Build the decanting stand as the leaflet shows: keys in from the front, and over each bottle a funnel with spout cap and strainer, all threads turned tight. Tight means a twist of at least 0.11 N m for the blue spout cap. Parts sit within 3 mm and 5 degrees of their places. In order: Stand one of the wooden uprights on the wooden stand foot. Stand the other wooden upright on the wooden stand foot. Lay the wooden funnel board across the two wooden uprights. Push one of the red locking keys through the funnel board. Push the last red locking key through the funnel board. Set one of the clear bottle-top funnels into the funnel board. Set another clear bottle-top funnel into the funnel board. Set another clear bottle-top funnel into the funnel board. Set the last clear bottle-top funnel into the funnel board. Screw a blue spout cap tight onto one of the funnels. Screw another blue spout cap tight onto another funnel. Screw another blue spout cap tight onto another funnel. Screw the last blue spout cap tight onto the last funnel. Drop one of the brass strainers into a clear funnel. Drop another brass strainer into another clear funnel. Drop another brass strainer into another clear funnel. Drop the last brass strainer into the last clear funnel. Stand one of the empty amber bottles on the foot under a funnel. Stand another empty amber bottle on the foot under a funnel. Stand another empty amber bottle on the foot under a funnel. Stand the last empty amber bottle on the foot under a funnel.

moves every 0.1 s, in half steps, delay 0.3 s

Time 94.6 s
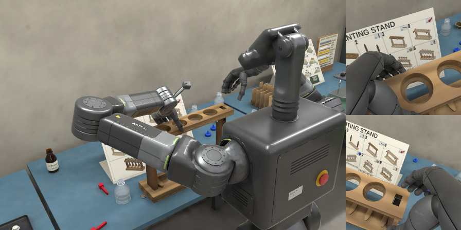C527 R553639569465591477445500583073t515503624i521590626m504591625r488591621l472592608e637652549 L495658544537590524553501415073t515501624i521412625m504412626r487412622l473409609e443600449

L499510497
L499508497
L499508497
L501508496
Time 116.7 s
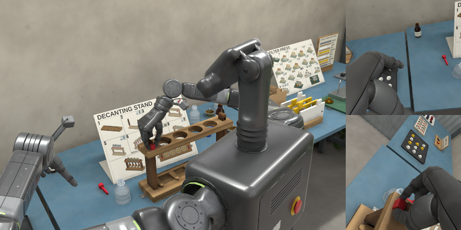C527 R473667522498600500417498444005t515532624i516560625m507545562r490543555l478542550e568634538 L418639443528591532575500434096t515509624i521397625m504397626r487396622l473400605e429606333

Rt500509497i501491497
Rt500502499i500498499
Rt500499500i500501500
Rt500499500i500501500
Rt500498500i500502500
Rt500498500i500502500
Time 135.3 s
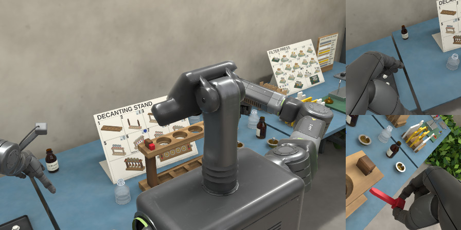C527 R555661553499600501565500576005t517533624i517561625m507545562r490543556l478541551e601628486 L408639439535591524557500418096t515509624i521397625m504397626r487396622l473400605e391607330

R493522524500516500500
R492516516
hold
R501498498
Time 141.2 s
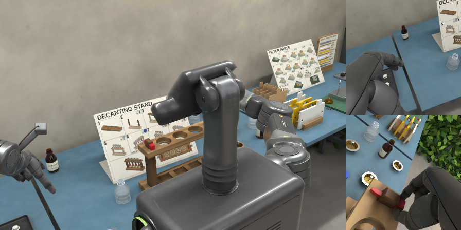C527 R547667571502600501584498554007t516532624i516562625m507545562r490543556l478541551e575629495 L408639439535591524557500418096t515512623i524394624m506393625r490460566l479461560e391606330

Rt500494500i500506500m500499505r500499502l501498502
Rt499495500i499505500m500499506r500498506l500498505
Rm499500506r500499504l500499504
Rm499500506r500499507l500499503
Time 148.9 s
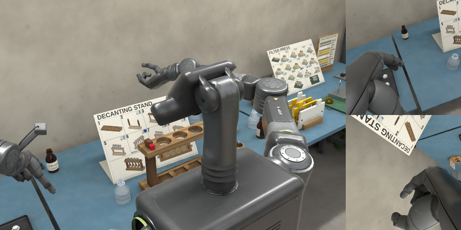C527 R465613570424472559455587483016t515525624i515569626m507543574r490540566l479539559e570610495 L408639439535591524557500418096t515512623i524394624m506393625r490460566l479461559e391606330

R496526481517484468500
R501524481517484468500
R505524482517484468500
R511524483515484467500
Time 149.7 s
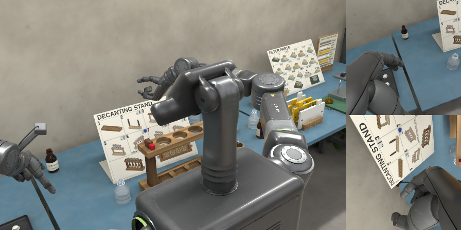C527 R463626562406501535502600501016t515525624i515569626m507543574r490540566l479539559e568606495 L408639439535591524557500418096t515512623i524394624m506393625r490460566l479461559e391606330

R534524492511484466500
R538524494509484465500
R539524492510484463500
R538524494510484463500
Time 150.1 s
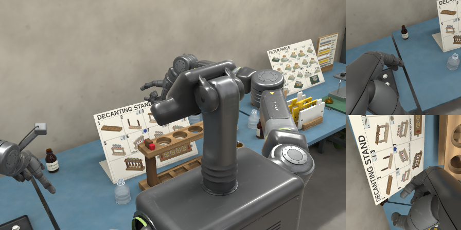C527 R468632559406522525525596511016t515525624i515569626m507543574r490540566l479539559e567603494 L408639439535591524557500418096t515512623i524394624m506393625r490460566l479461559e391606330

R538524494510484463500
R539520492509484465500
R542520492507484464500
R545516494507486464500
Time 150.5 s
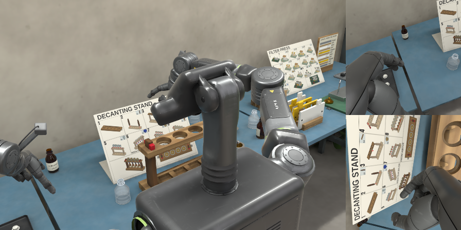C527 R476639558412544516547586522016t515525624i515569626m507543574r490540566l479539559e567601494 L408639439535591524557500418096t515512623i524394624m506393625r490460566l479461559e391606330

R547512495506486463500
R549508495504486462500
R551504496504488462500e490476493
R555498496502488461500
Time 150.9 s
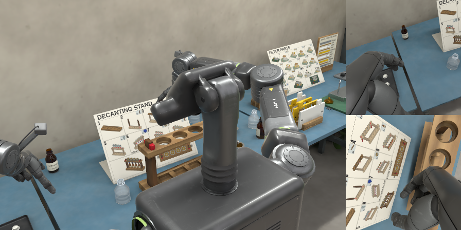C527 R485644557424564510563570533016t515525624i515569626m507543574r490540566l479539559e566598493 L408639439535591524557500418096t515512623i524394624m506393625r490460566l479461559e391606330

R558494496500490461500
R560492497500490461500
R560492497500490461500
R563492496500490461500
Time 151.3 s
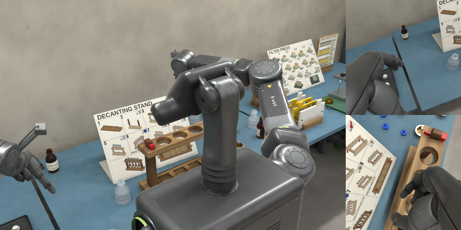C527 R496646556443582506576550542016t515525624i515569626m507543574r490540566l479539559e565594492 L408639439535591524557500418096t515512623i524394624m506393625r490460566l479461559e391606330

R563492496500492461500
R563492496500490461500
R560492497500490461500
R555494496500492464500
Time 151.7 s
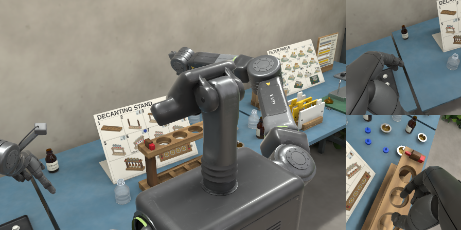C527 R509645555468595502584527547016t515525624i515569626m507543574r490540566l479539559e564591491 L408639439535591524557500418096t515512623i524394624m506393625r490460566l479461559e391606330

R545494497500494468500
R528496497499496480500
hold
hold
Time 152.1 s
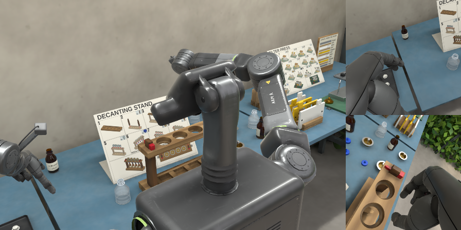C527 R522644555494600501585505553016t515525624i515569626m507543574r490540566l479539559e565589490 L408639439535591524557500418096t515512623i524394624m506393625r490460566l479461559e391606330

hold
hold
hold
hold
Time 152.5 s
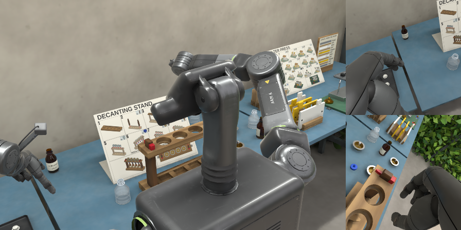C527 R526644555503600501584497554016t515525624i515569626m507543574r490540566l479539559e564588490 L408639439535591524557500418096t515512623i524394624m506393625r490460566l479461559e391606330

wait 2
Rt499496501i500505501m499500503
Rt499486502i500516502m499503518
Rt500474501i503524501m498522540
Rt500469498i505528498m499547546
Rt501476497i506521497m501558531
Rt500487497i506512497m502538510
Rm502521500
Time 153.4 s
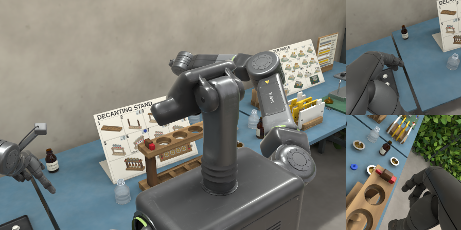C527 R526644555503600501584497554050t515506626i517589627m505553606r490540566l479539559e564589490 L408639439535591524557500418096t515512623i524394624m506393625r490460566l479461559e391606330

hold
hold
hold
Rt500509501i500496500m500495499 L511510517499504504500t500489501i500510501m500506500
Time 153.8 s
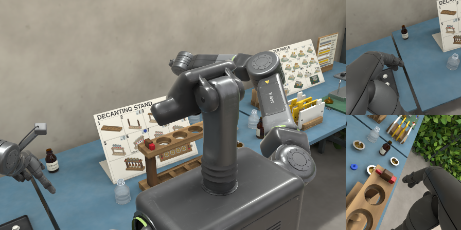C527 R526644555503600501584497554096t515488623i523603625m506604626r490540566l479539559e564589490 L408639439535591524557500418096t515512623i524394624m506393625r490460566l479461559e391606330

Ri500490500m500489499 L519522539498508506500t500483501i500516501m500512500
Rt500508501m500488500 L528536562496512509500t499484501i500515501m500513500
Rt500506500m500494500 L535544577497514512500t499486500i500513500m500513500
Rm500497500 L541552583497516512500t500486500i500513500m500513500
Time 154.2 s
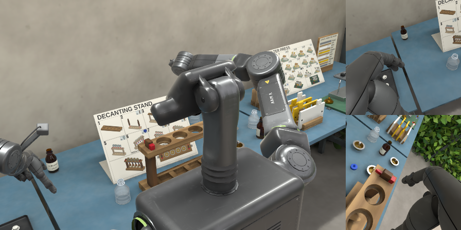C527 R526644555503600501584497554093t515492624i523599626m507603625r490540566l479539559e564589490 L409640441534591523555500417092t516506624i524401625m506397625r490460566l479461559e391606331

Rt500506501m500497500 L541552583497516512500t500489500i500511500m500512500e502482605
R502498497t500501500m500499500 L541552586496516514500t500496500i500505500m500512500
Rt500499500 L540550584497516515500t500498500i500503500m500505500
L540552584497516515500m500504500
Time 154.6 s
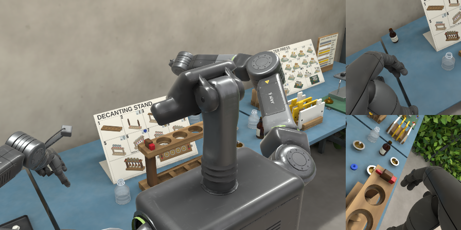C527 R526644555503600501584497554078t515500624i523593625m507594625r490540566l479539559e564589490 L416650457529594516546501411055t515487624i524419625m506414625r490460566l479461559e389602348

L537552585498516513500t501492499i500505499m500503499r500500499l500500499
L540552587497516512500t500499500i500501500m500502500r500499500l501500500e534510607
L540550584496516514500t500492500i500504500m500504500r500500499
L538550583497516515500t499503501i500498501m500500501r500500501l500500501
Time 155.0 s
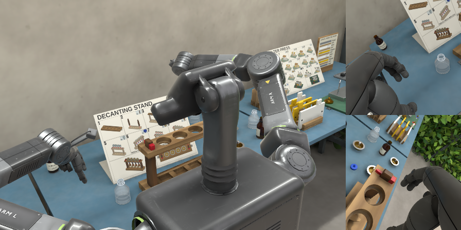C527 R526644555503600501584498554077t515500624i523593625m507593625r490540566l479539559e564589490 L423662475521597510535502406045t515483624i524424625m506422625r490460566l479461559e391601371

L538552583498516513500i500498500
L537552585498516513500t500505500
L537552585497516515500
L536548579498516513500e571540584
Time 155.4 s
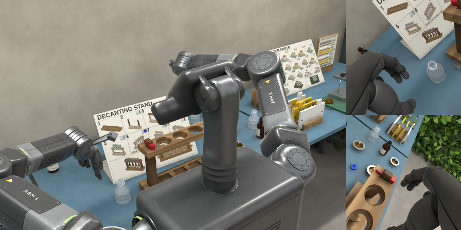C527 R526644555502600501584498554078t515500624i523593625m507593625r490540566l479539559e564588490 L431673493513599505523502403039t515479624i524425625m506425625r490460566l479461560e399605393

L531544572498514511500
L524534557499512509500
L518524538500508507500
L507510519
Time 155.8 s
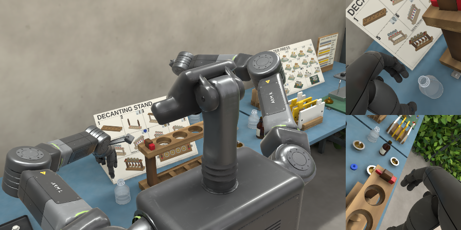C527 R526644555502600501584498554078t515500624i523593625m507593625r490540566l479539559e565588490 L439684510505600501511501401044t515483624i524424625m506424625r490460566l479461560e412613411

hold
L497496498
L499498497500500500500
hold
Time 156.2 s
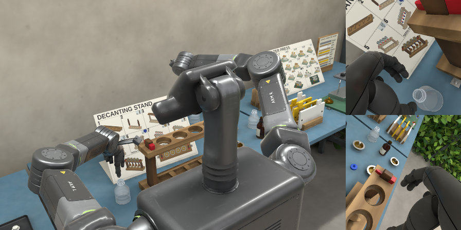C527 R527644555502600501584498554078t515500624i523593625m507593625r490540566l479539559e565588490 L442689517500600500507500400044t515483624i524424625m506424625r490460566l479461560e422619419

hold
hold
hold
R499496494 L498496496
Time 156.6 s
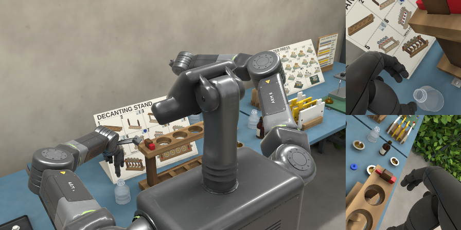C527 R526644555502600501584498554078t515500624i523593625m507593625r490540566l479539559e565588490 L442689517500600500506500400044t515483624i524424625m506424625r490460566l479461560e422620419

R497496493 L496496495
hold
hold
R499496497
hold
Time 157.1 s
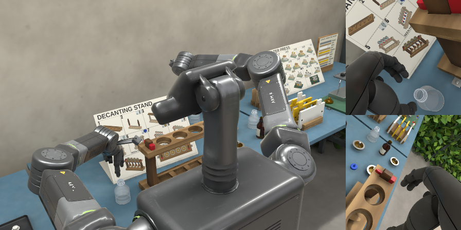C527 R526644555502600501584498554078t515500624i523593625m507593625r490540566l479539559e565588490 L441689517500600500507500400044t515483624i524424625m506424625r490460566l479461560e422620419

L501508496
L501526496
L501542498
L501548498
L501546498
L499538497501500503500e514520507
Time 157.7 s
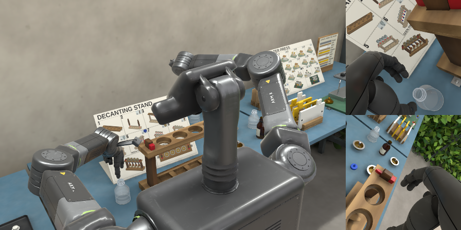C527 R526644555502600501584498554078t515500624i523593625m507593625r490540566l479539559e564588490 L441691517500600500507500400044t515483624i524424625m506424625r490460566l479461560e422621419

L499524497
L499510497
hold
hold
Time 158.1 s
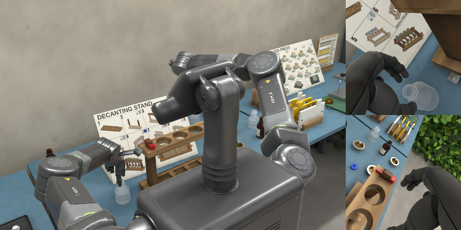C527 R526644555502600501584498554078t515500624i523593625m507593625r490540566l479539559e564588490 L441701517500600500506500400044t515483624i524424625m506424625r490460566l479461560e424627420

hold
Lt500494500i500505500m500505500
hold
Lm500505500
Lt500496500i500504500m500505500
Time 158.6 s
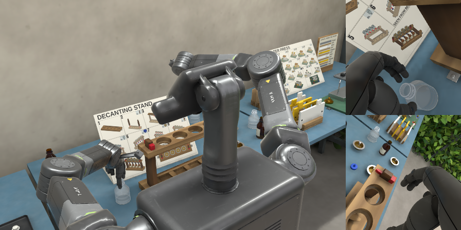C527 R526644555502600501584498554078t515500624i523593625m507593625r490540566l479539559e564588490 L441703518499600500506500400044t515483624i524424625m506424625r490460566l479461560e425627421

Lt500496500i500504500m500505500
Li500504500m500505500
Lt500496500i500504500m500505500
Lt500496500i500504500m500505500
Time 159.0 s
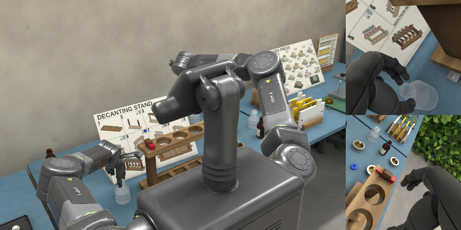C527 R526644555502600501584498554078t515500624i523593625m507593625r490540566l479539559e564588490 L441703518499600500506500400031t515476624i524430625m506431626r490460566l479461560e425627421

Lt500496500i500504500m500506500
Lt500496500i500504500m500506500
Lt500501500i500504500m500500499
Li500505500
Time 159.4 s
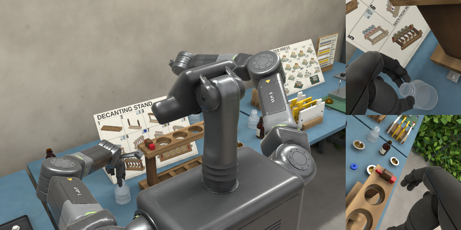C527 R526644555502600501584498554078t515500624i523593625m507593625r490540566l479539559e564588490 L441703518499600500506500400021t515472624i524435625m506437626r490460566l479461560e425627421

Lt500497499i499500500m500503499
Lt500490498i499501499m500506499r500500499l500500499
Lt501486497i499503499m500507498r500500497l501500497
Li500504499
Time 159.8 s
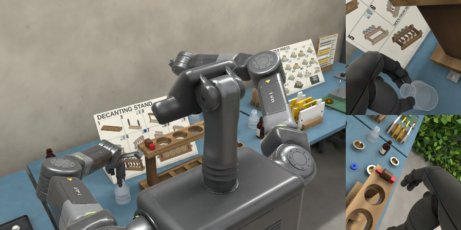C527 R526644555502600501584498554078t515500624i523593625m507593625r490540566l479539559e564588490 L441703518499600500506500400020t515474625i524439626m506438625r490460566l479461560e425627421

R489500495499492504500 L501488496r500500497
R471508493499480512500 L501470496i499505498m499507497r500500497l501500497
R456514490499470516500 L498450492503500495500r500500497
R451516487498466518500e522522507 L499438483507500490500
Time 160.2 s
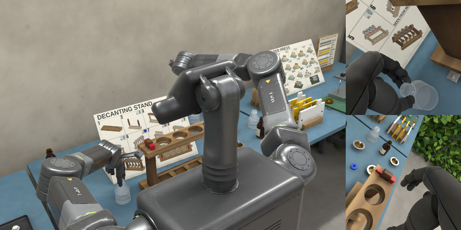C527 R526644555502600501584498555078t515500624i523593625m507593625r490540566l479539559e564588490 L441703517499600500506500400018t516471625i524438625m507439626r490460564l479461557e425627421

R450516485497466519500e522526507 L497438472509500482500t500488497r500500497l500500498
R450516485497466519500 L497446464513500477500t500487497l500500498e446474459
R448514484498466521500 L497452462515498474500t500486496i500505499m500508497r500499497l500500498
R447512482500466522500 L498454460516498472500t501484495i500506498l500499498
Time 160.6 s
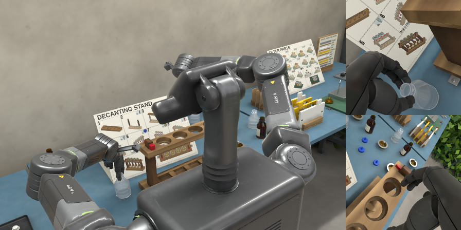C527 R517648553491600498570508571078t515500624i523593625m507593625r490540566l479539559e568590490 L442693516504600503506503400017t516471625i523438625m506440625r490460561l479461555e420623418

R450512478499466523500 L499454458516498472500m500509496
R450508474499466523500 L499458458516500472500t500485496i499506498r499499499
R450506471499466523500 L501456460515500474500l500499499
R447504467500466524500 L499458458515498474500
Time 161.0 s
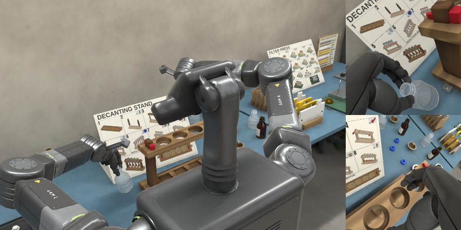C527 R506651550478597493549517585078t515500624i523593625m507593625r490540566l479539559e572593491 L442683509522597514509512401017t516470624i524438625m506439626r491460558l479460552e409618408

R450502464501468524500 L499456458516498472500r500499499
R452502461501470524500 L499458458516500472500e469504446
R451500458502470526500 L501458460516500472500e472506445
R452498456501470527500 L500458461515500474500r500498499l500499500
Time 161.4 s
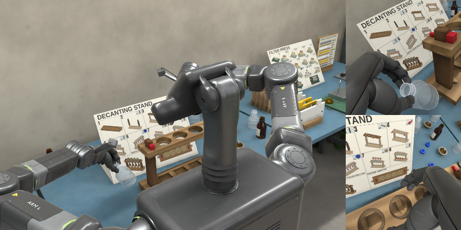C527 R494653544465592485523524594078t515500624i523593625m507593625r490540566l479539559e577597492 L442674501538589525513521403017t515471625i524438625m507439625r490459557l478459551e399619396

R455498453501470527500 L501462460513498473500
R456492454503472528500 L502458461516498472500
R460492449503472528500 L502460461516500472500
R461488447503474531500e518518498 L502460461515500474500
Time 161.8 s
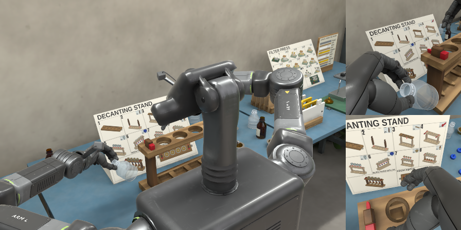C527 R484653535453585477498526597078t515500624i523593625m507593625r490540566l479539559e581602492 L443665494554577534518529406017t515471625i524438625m507439625r490457556l478458551e393621384

R464488447503474531500 L502458461515498474500
R465488445503474531500 L503460459515498474500
R467488444503476531500 L505460460516500472500e493498459
R471484442504478534500 L504458462516500472500e493490464
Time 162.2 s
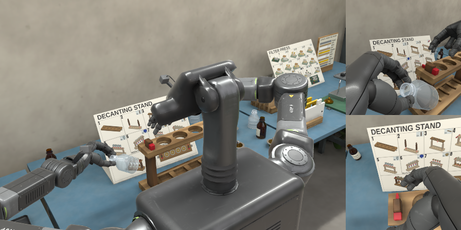C527 R475651525441574468475520595078t515500624i523593625m507593625r490540566l479539559e585606492 L443656487567561543525535410017t515471625i524438625m507439625r490457556l478458551e390623374

R477482444504480534500 L504458462516500472500e495500465
R483480443504480537500 L504460462515498474500e496510463
R490478443504482537500 L507460461517498475500
R498476446504486537500 L506460463518498473500
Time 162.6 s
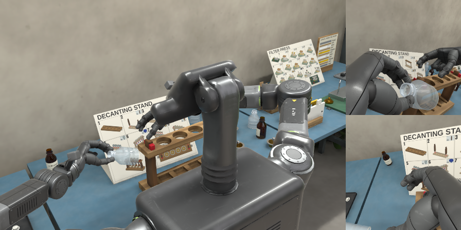C527 R468648513432561459456510589078t515500624i523593625m507593625r490540566l479539560e588611491 L443647479576542549534539414017t515471625i524438625m507439625r490457556l478458551e388625365

R504474447505488539500 L506460463516500472500
R508474448505490539500 L503460463516500472500
R512474450505492539500 L503464466514500476500
R512474450503492538500 L505468472513500480500
